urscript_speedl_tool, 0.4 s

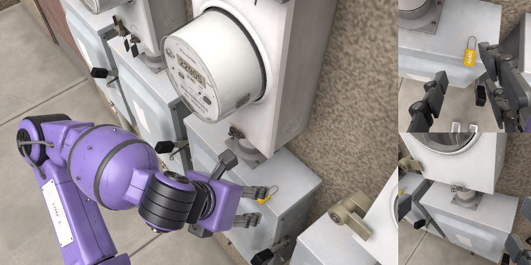R 231 518 3, 34 50 80, 78 33 -53, 128. L 34 680 337, 49 79 38, 81 -24 -54, 50. Camera 726, -7 80 60, 100 8 0

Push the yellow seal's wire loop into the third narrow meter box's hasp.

speedl(in_tool([0.000, 0.000, 0.000, 0.00, 0.00, 0.00]), a=5) # right
rq_move(0) # right
speedl(in_tool([0.009, 0.003, 0.021, 0.00, 0.01, -0.01]), a=5) # left
rq_move(156) # left
